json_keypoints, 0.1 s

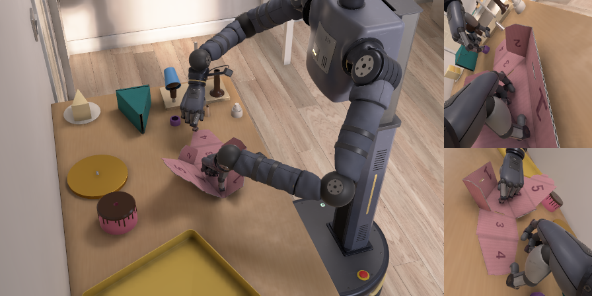R 480 -123 898, 1 10 -99, 49 87 9, 30, tips 16 16 107, 16 78 107, 6 44 75, -10 40 66, -21 39 60. L 481 100 848, 13 -1 -99, 4 100 0, 30, tips 16 -16 107, 16 -79 107, 6 -44 74, -10 -40 66, -21 -39 59. Base. Camera 842 1374 2167, -21 -72 -66, -96 29 0
{"right": {"points": [479.4, -135.1, 1017.8, 467.9, -144.4, 896.0, 492.6, -100.7, 900.8], "thumb": [15.6, 15.6, 107.0], "index": [15.9, 78.5, 107.0], "middle": [6.1, 43.7, 74.5], "ring": [-9.9, 40.2, 66.5], "little": [-21.3, 39.1, 59.9]}, "left": {"points": [464.8, 101.3, 967.3, 481.8, 125.5, 848.4, 479.6, 75.2, 848.4], "thumb": [16.2, -15.9, 106.9], "index": [15.9, -78.8, 107.1], "middle": [6.3, -43.6, 74.3], "ring": [-10.4, -39.9, 66.1], "little": [-21.2, -39.2, 59.4]}, "base": [0.0, 0.0, 0.000]}

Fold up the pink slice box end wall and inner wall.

{"right": {"points": [478.8, -145.8, 993.8, 471.5, -158.2, 872.0, 490.2, -111.7, 876.6], "thumb": [15.4, 15.4, 107.1], "index": [15.8, 78.5, 107.0], "middle": [5.4, 43.7, 74.0], "ring": [-9.9, 40.2, 66.6], "little": [-21.0, 39.1, 60.0]}, "left": {"points": [464.6, 98.6, 958.6, 480.9, 127.8, 840.1, 478.6, 72.5, 839.1], "thumb": [16.3, -15.9, 106.9], "index": [14.8, -88.5, 110.7], "middle": [6.3, -43.6, 73.6], "ring": [-10.5, -39.9, 65.6], "little": [-21.1, -39.3, 59.5]}}
